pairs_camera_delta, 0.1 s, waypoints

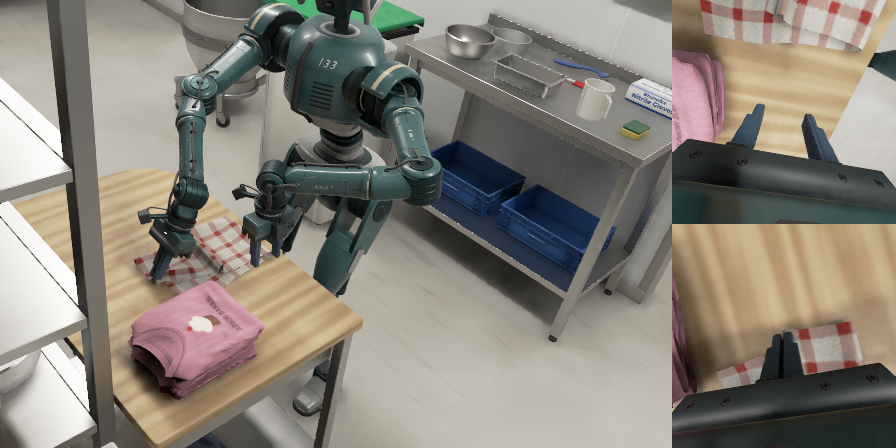R -412 113 1574, -44 86 26, -66 -50 56, 2. L -158 72 1531, -14 80 59, 71 -33 62, 50. Base. Camera 1892, 14 -80 -58

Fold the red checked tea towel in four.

R: position x=-10 y=-53 z=-16 rotation rx=-0.3 ry=+0.6 rz=-0.1 grip=-2 | L: position x=+0 y=+0 z=+0 | base forward=+0 left=+0 turn_left=+0.0
